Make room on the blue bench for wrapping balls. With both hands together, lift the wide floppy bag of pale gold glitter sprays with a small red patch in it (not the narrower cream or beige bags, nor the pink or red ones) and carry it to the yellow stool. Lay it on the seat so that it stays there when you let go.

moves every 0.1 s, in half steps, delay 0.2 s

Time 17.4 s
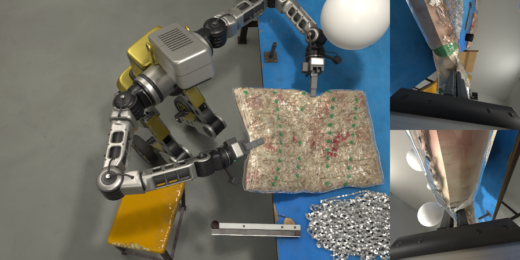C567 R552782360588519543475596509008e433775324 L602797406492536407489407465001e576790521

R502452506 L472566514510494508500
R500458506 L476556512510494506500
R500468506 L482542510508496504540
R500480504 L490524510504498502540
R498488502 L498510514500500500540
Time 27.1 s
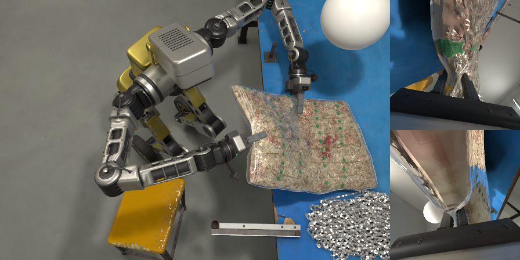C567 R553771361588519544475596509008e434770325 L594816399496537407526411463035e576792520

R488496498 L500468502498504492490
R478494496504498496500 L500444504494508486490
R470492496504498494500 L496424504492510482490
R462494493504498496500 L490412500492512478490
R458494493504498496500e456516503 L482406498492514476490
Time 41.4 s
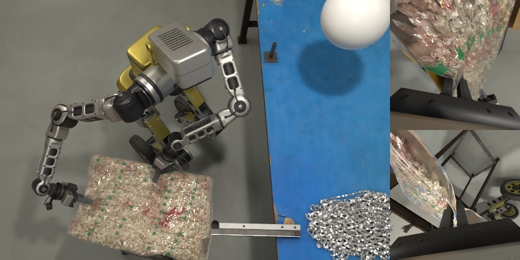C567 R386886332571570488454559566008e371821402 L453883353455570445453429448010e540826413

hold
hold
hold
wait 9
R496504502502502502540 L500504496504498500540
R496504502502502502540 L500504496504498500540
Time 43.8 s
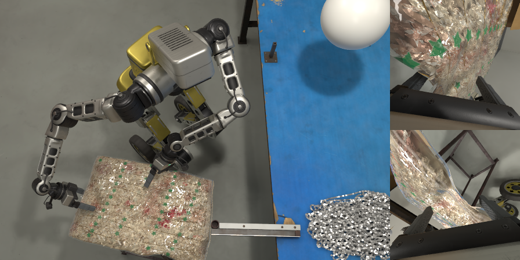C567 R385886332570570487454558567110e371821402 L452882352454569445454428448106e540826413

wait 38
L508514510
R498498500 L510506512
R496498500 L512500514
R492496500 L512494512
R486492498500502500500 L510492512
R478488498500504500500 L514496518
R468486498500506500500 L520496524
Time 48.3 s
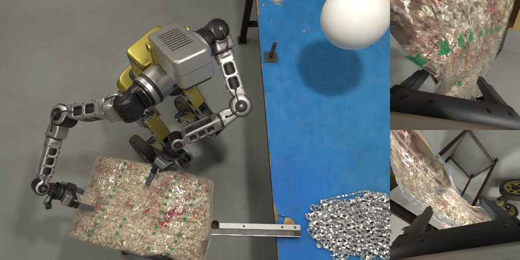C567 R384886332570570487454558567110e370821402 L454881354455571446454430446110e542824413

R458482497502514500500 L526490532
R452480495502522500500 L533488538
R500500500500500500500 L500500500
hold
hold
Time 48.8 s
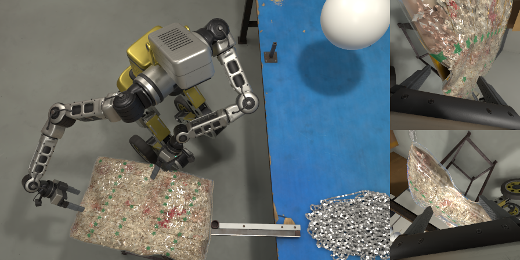C567 R374881331568571480461558572110e369819402 L460879361455571446454430446110e549825416

hold
hold
hold
hold
hold
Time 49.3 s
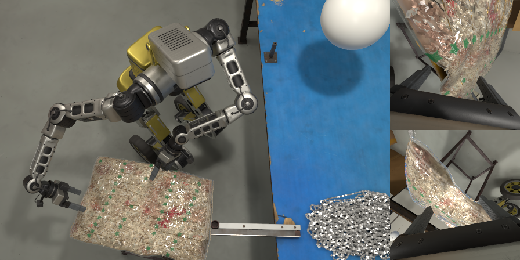C567 R378883332569570483458558570110e369819401 L458879359455571446453430446110e547825415

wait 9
R496482500 L500480500
R490462498 L502458502
R482442498 L508434504
R478428498 L514418506
R478418498 L520408508
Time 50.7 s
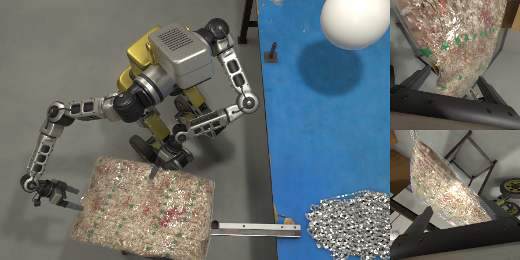C567 R375875331569570483458558570110e368815402 L458871359455571446454430446110e550820414

R478418498 L524408512
R480432498 L524422514
R486452498 L522444510
R494474498 L512470506
hold
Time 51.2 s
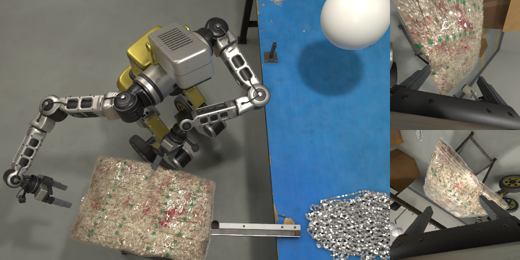C567 R370856331569571483458558570110e365805403 L464849362455571446453430446110e557807414

hold
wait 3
R500502500 L500502498
hold
hold
hold
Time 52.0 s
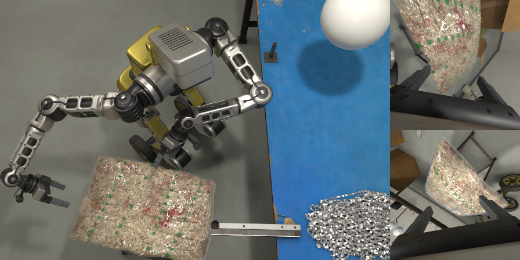C567 R370855331569570483458558570110e365805403 L465848362455571446454430446110e558806414

hold
hold
hold
hold
hold
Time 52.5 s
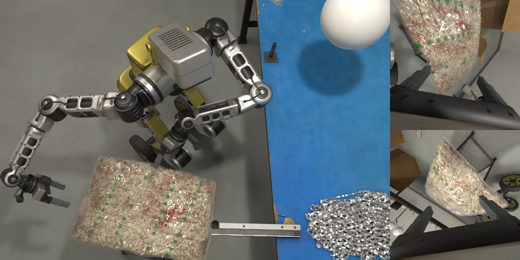C567 R370855331569570483458558570110e365805403 L465848362455571446453430446110e558806414

hold
hold
hold
hold
hold
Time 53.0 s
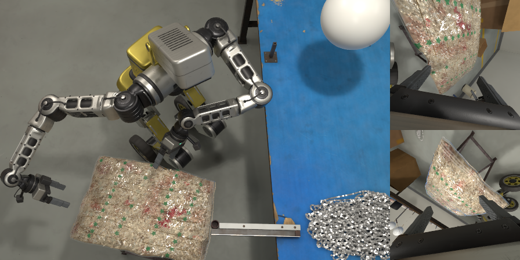C567 R370855331569570483458558570110e365805403 L465848362455571446453430446110e558806414

done
